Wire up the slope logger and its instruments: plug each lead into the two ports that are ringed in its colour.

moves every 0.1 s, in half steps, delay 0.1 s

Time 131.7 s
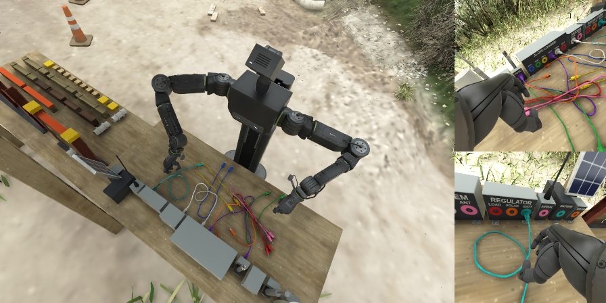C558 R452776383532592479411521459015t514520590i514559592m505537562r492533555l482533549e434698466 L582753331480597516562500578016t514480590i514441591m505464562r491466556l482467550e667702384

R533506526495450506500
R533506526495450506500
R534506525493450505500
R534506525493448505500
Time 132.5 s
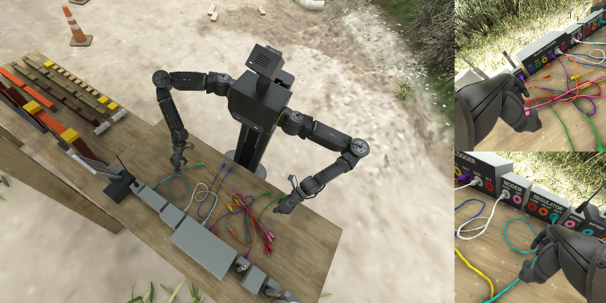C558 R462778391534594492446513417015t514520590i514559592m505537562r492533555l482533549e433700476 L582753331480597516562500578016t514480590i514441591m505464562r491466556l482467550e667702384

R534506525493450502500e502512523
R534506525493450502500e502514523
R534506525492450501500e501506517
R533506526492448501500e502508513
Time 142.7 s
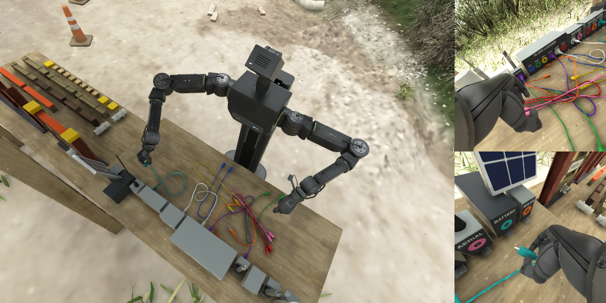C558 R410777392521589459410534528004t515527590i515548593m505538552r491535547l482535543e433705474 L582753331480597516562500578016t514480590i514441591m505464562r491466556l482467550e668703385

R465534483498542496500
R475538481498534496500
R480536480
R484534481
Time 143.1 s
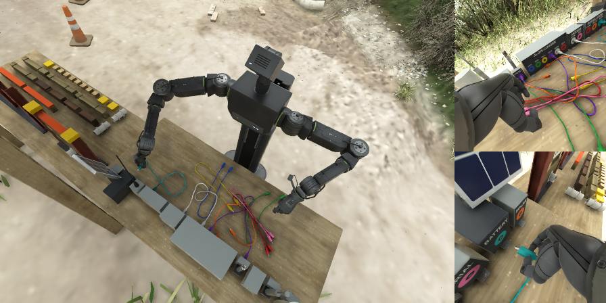C558 R403783388512588453422538550004t515527590i515548593m505538552r491535547l482535543e435710465 L582753331480597516562500578016t514480590i514441591m505464562r491466556l482467550e668703385

R488524484499504502500
R491514486
hold
R498500496
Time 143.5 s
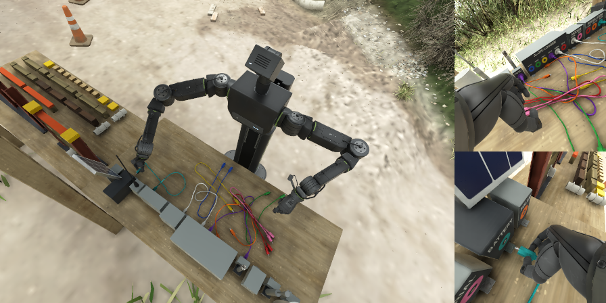C558 R401787385511587453423538552004t515527590i515548593m505538552r491535547l482535543e436712461 L582753331480597516562500578016t514480590i514441591m505464562r491466556l482467550e668703385

hold
hold
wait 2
R495498496499502502500
R491498492496504502500
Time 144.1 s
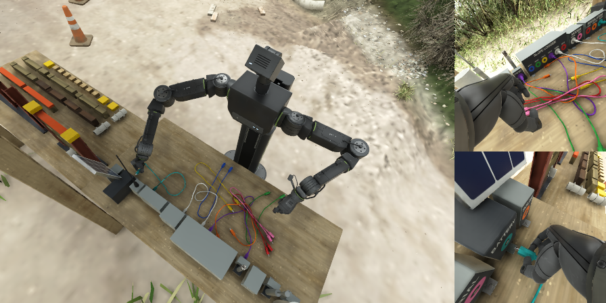C558 R400787384510587452423538552004t515527590i515548593m505538552r491535547l482535543e436712460 L582753331480597516562500578016t514480590i514441591m505464562r491466556l482467550e668703385

R489498488
R489500488
R492500488e506498478
R492498491
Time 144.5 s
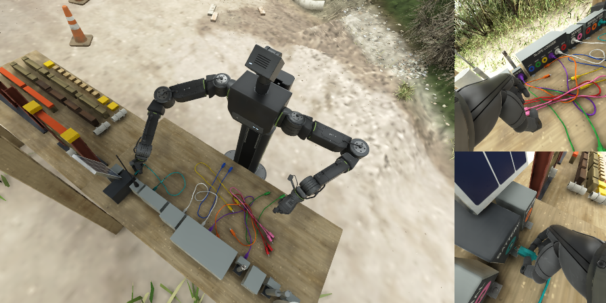C558 R399787382509587451424538553004t515527590i515548593m505538552r491535547l482535543e436713458 L582753331480597516562500578016t514480590i514441591m505464562r491466556l482467550e668703385

R492498491
R494498492
hold
hold
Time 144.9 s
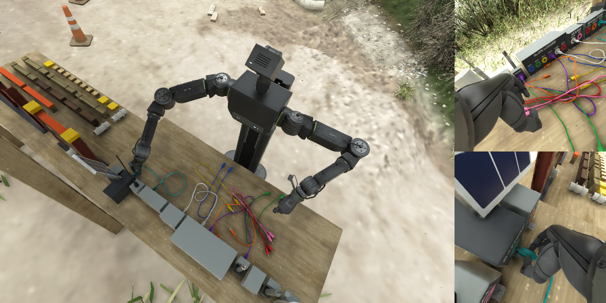C558 R398787381509587451424538553004t515527590i515548593m505538552r491535547l482535543e437712456 L582753331480597516562500578016t514480590i514441591m505464562r491466556l482467550e667702385

R498498499
hold
hold
hold
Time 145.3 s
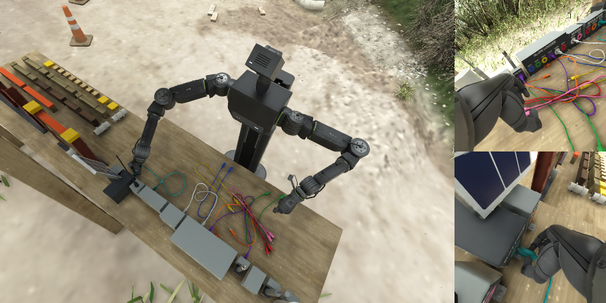C558 R398787381509587451424538553003t514527590i515548593m505538552r491535547l482535543e437712456 L582753331480597516562500578016t514480590i514441591m505464562r491466556l482467550e667702384

R498500496
R497500492
R496498489
R496498489
R498498487
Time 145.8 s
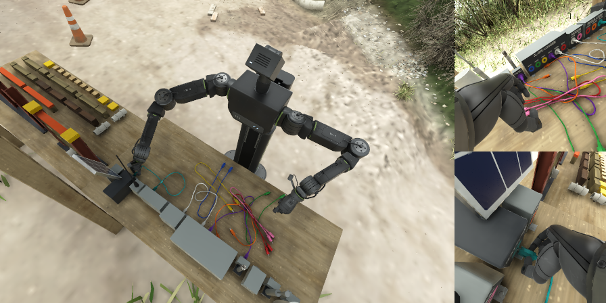C558 R397787380509587451424538553003t514527590i515548593m505538552r491535547l482535543e437713455 L582753331480597516562500578016t514480590i514441591m505464562r491466556l482467550e667702384

R496498486
R496498483
R496498483
R496496480
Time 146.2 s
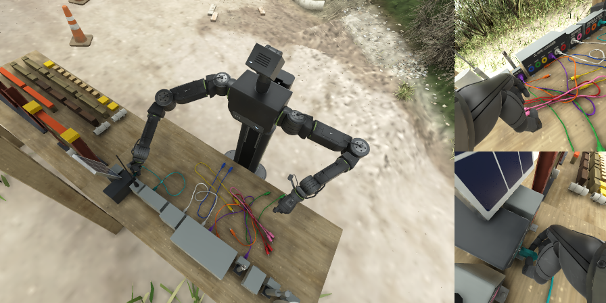C558 R397787379509587451424538553003t512528590i515549593m505538552r491535547l482535543e438713453 L582753332480597516562500578016t514480590i514441591m505464562r491466556l482467550e667702384

R496496480
hold
hold
hold
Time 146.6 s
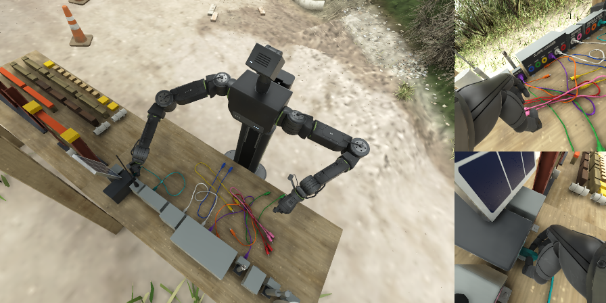C558 R396787379509587451424538553003t512528589i515549593m505538552r491535547l482535543e438713452 L582753332480597516562500578016t514480590i514441591m505464562r491466556l482467550e667702384

hold
R500498494 L482512487502502501500
R500500500 L461524474502506501500
R502500504 L433540455503510503500
R503500505 L414552444503514503500
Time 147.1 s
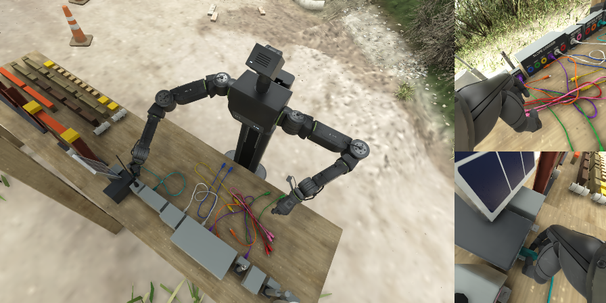C558 R397787379509587451424538553003t513528589i515549593m505538552r491535547l482535543e438713453 L578756328479596517564500577016t514480590i514441591m505464562r491466556l482467550e664701378

L401560438503516503500
Rt503517490i505478485r500501500 L395562435502516504500
R502498501500500500500t500506497i501491496 L393562434503516505500
Rt499500500i500500501r500499500 L393562434503516505500
